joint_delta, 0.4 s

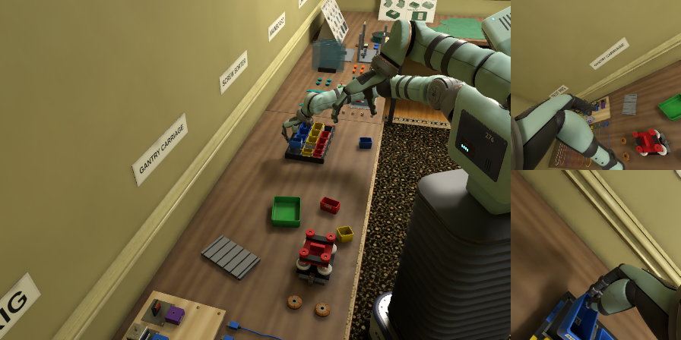R joints 11 73 -12 81 67 -58 54, 469 -600 84, 0 1 -100, 86 -51 0, 0, tips 12 34 104, 20 45 106, 5 46 105. L joints 140 43 -91 88 131 -98 103, 469 -10 513, 0 1 -100, -100 0 0, 81, tips 13 10 103, 18 -89 104, 3 -90 105. Torso joints 266. Base. Camera 848 788 985, -13 -80 -59, -98 19 -4

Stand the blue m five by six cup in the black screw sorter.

R507490496492495491522501t502512495i499494498m500495497 B500500500
